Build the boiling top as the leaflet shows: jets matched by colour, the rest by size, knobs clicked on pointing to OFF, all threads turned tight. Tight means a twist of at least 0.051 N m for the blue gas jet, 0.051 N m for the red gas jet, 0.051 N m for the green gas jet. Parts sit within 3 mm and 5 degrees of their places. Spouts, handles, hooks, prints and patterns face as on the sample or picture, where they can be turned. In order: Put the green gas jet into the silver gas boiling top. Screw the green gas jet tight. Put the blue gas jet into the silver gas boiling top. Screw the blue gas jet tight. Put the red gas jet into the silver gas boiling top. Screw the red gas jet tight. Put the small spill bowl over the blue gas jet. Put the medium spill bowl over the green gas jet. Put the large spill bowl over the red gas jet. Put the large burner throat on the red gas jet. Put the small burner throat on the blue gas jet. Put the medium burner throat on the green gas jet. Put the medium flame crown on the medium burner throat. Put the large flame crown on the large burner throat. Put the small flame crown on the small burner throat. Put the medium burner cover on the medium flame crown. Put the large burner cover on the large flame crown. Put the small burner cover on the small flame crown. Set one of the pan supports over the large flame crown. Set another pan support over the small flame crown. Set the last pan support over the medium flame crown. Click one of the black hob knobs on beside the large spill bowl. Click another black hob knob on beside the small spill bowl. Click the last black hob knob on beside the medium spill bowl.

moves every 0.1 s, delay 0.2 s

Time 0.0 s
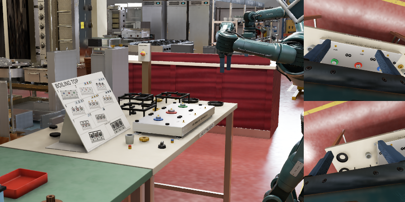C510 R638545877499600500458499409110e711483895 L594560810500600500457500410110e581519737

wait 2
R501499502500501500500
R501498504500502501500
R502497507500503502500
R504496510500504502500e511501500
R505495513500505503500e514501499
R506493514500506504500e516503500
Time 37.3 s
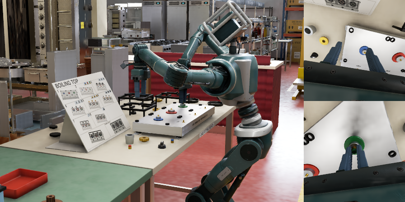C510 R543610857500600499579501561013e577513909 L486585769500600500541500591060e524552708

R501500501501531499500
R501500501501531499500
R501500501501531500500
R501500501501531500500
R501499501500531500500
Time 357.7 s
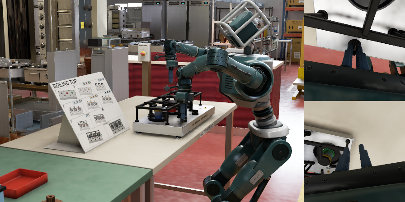C510 R527585891501600500496500600023e586549933 L538611763500600500541500591010e565535696

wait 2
L499502500
L499504500
L500506500
L500508499
L500511499
L500513499
L500516499
L500518499
L500521499
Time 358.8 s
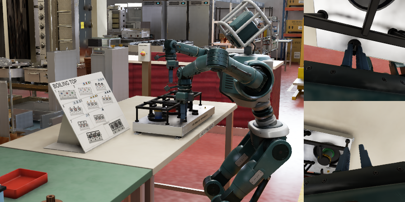C510 R528585891500600500496500600023e586549933 L538612763499600500541500591010e565535696

L500522499
L498501500500500500500
L499500499500500499500
R499500500
hold
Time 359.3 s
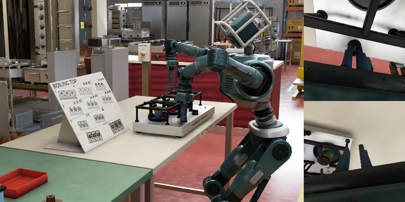C510 R527585891501600500496500600023e586549933 L538612763499600500541500591010e565535696

hold
hold
L499500499499500499500
L499499499
hold
hold
L500500500500500500500
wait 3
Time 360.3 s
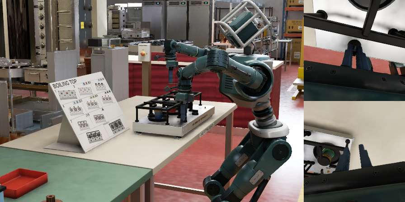C510 R527585891501600500496500600023e586549933 L538612763499600501541500591010e565535696

L500500500500500500513
hold
hold
hold
R497500504500501500508 L500495500
R489500515500504500500 L500483499499499499500
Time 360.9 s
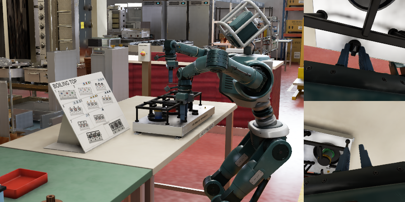C510 R527585891501600500496500600023e586549933 L538612763499600501541500591023e565535696

R481500529500509500500 L499469497499498499500
R475501541500514500500 L499457493499495500500
R474501548501517500500 L499453484500492500500
R476501552501519500500 L498458472500489500500e527491483
R480501554501521500500 L497468460500488499500e530498479
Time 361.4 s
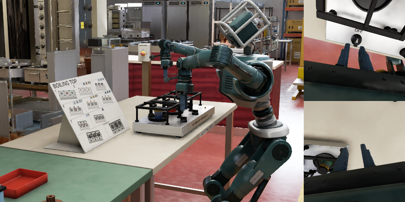C510 R516585910501600499518500598031e585550933 L537593758500600500533500595023e571530693

R484504556501523501500 L497479452500487499500
R485509555501525501500 L498488447499487499500
R483518552501525501500 L497495445499487500500
R482528546501524500500 L497499445499487500500
R484539538501522500500 L497501446499488500500
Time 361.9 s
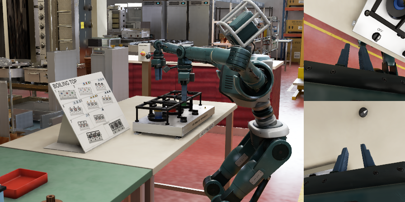C510 R508589935501600499554500584031e581550931 L536584735500600500512500599023e587535680

R488547529501520500500e487509494 L497500451499491500500e521514489
R492550519501518501500e492512497 L497500461499493499500
R495545510501514501500e495513499 L498500473499496500500
R498535504501509501500e499509500 L499500486499498500500
R500522501501505500500e499506500 L500500496
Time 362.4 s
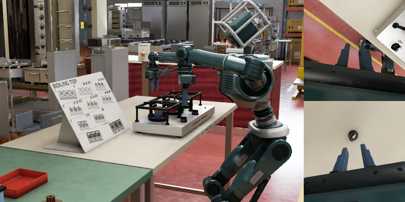C510 R503612949501600499579500561031e574556929 L534585712501600500497500600023e597543674

R500509500
R500502500500501500500
hold
R500500500
R499500500500505500500
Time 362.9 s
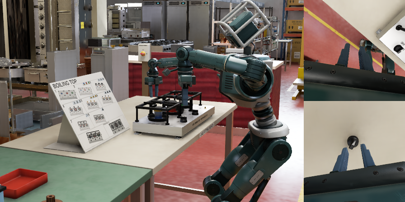C510 R503618949501600500582499557031e574557929 L534584711501600499496501600023e598543674

R498501500500517501500
R498503500500527501500
R499504500501531501500
R499504500501532500500
R499505500500532501500
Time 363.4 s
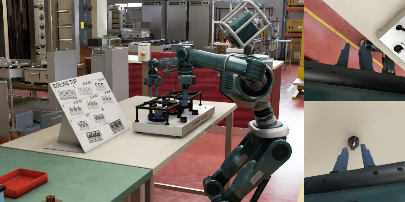C510 R502619949500600500598500522031e574558929 L534585711501600499496501600023e598543674

R499507500500527501500
R500512500500515500500
R501515500
R501513500
R500508500500500500469
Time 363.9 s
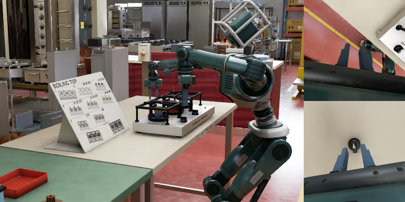C510 R502624949500600500600500491031e573559928 L534585711501600499496501600023e598543674

hold
hold
hold
hold
hold
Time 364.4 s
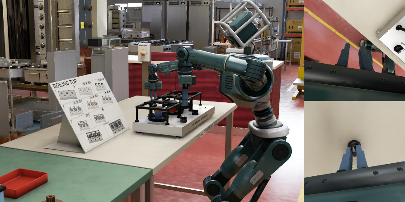C510 R502626949500600500600500490010e573560928 L534585711501600499496501600023e598543674

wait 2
R500486500500498500500
R501470498500495500500
R504457491500492500500
R507452484500489500500e513484506
R510453475500487500500e516483506
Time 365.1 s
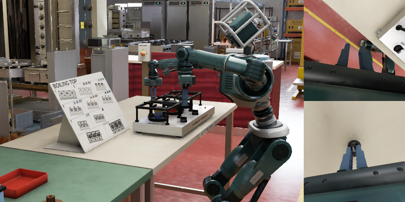C510 R502615948499600500600501497010e575557929 L534585711501600499496501600023e598543674

R514459467500485500500
R516467460499484499500
R516472456499483499500
R513478451500483499500
R510482447500482499500
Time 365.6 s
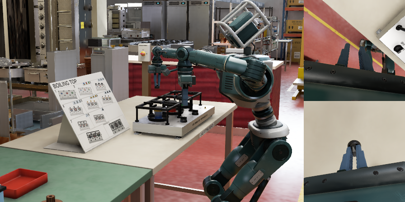C510 R509595930499600500597501524010e584552933 L534584711501600499496501600023e598543674

R510486446499481499500
R513490446499481499500
R518493447499481500500
R522495448499481500500e500493499
R525496449499481499500e498493498
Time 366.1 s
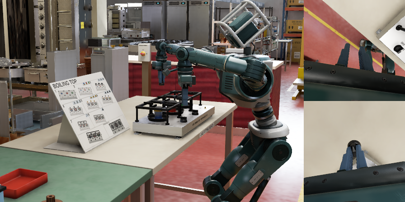C510 R516587902500600500583500555010e583550932 L534585711501600499496501600023e598543674

R528497451499481499500
R531499453499481499500
R533500454499480500500
R530500452499480500500
R526500450499480499500
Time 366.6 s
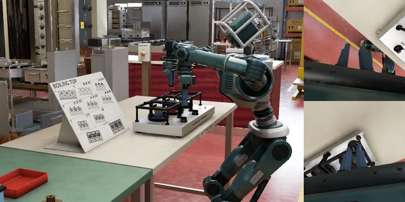C510 R532586877500600500559500581010e582547931 L534585711501600499496501600023e598543674

R524500448499481499500e476482482
R523500447499481499500e473479478
R523500447499482499500e471479473
R522500447499483499500
R522500447499484500500
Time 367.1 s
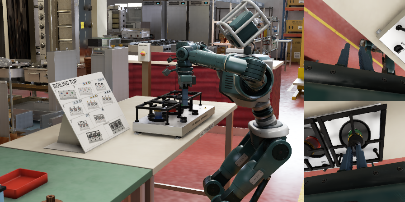C510 R545586851500600501528499596010e570538921 L534585711501600499496501600023e598543674

R522500447499485500500
R522500448499486499500
R520500451499488499500
R517500460499491499500e483485461
R513500470499494500500
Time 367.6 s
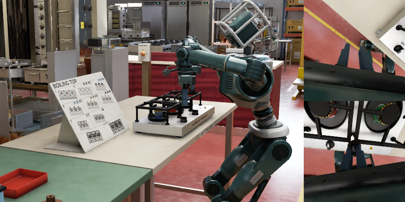C510 R556586825500600501502499600010e554529899 L534585711501600499496501600023e598543674

R507499483499497500500
hold
hold
hold
hold
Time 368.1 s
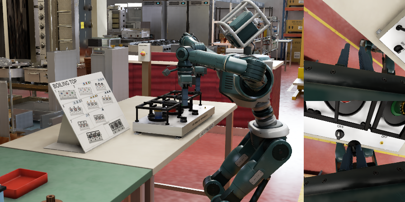C510 R560586817501600500496500600010e551526891 L534585711501600499496501600023e598543674

B500500499
B500500492
B499500478
B499500461
B498501447
B498501437
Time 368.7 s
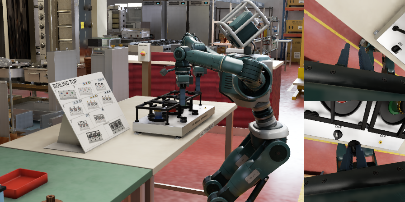C510 R561586821501600500502500600010e557526895 L529585717501600499502501600023e590543676

B498501431
B498501428
B498501429
B498501434
B499501444
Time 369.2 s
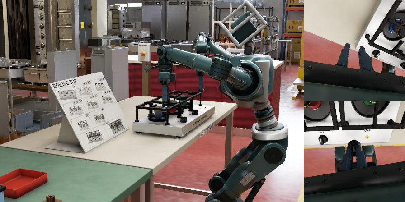C510 R568586836500600500527500596010e582526909 L511585743501600499527501596023e561543689

B499500457
B499500473
B499500488
hold
hold
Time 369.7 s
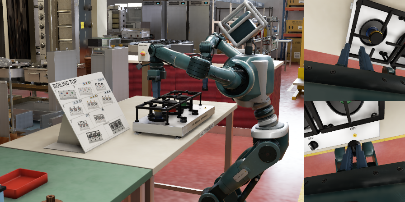C510 R573586844500600500540500592010e598526914 L505584760500600498540501592023e546543699

hold
hold
R500508500
R500516501
R500523501500500501500
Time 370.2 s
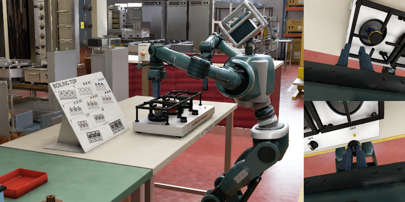C510 R573587843500600500540500592010e597526914 L505584759500600499539501592023e546543699

R500525500
R500523500500501501500
R500517500500501501500
R500509500
hold
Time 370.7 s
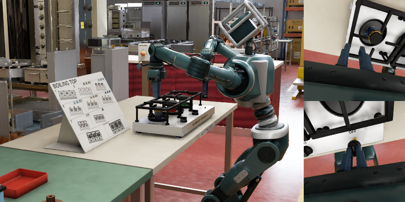C510 R573598844499600500541501591010e594531915 L505585759500600499539501592023e546543699

hold
hold
R501508500
R502517500
R502522499
R502521499
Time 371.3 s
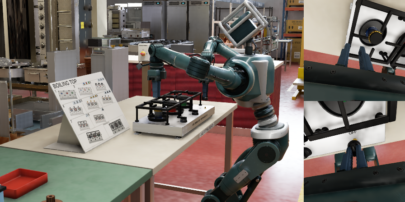C510 R573601844499600500541501591010e593532915 L505585759500600499539501592023e546543699

R502513500
hold
R500500500
hold
hold
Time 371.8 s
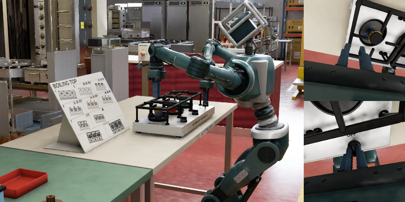C510 R574608844499600500541501591010e591535915 L505585759500600499539501592023e546543699

hold
R500501500
R499503500
R500505500
R500506500
R500506500
R500507500
